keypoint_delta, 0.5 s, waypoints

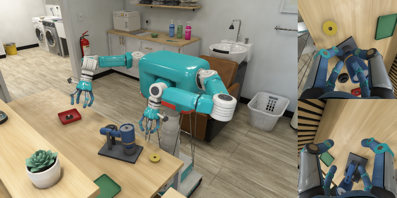R -368 555 969, -24 89 -38, 75 42 52, 77, tips 0 -45 123, 46 0 123, 0 46 123, -45 0 123. L -14 632 833, -25 95 -16, -5 -18 -98, 29, tips 0 22 123, 21 0 123, 0 -21 123, -21 0 123. Base. Camera 819, -1 48 88, 100 1 0

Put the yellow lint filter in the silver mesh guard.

R500500500t500500499i501500500m500501500r499500500 L506609469560520534563501545t500499500i500500500m500499500r499500500 B500500500
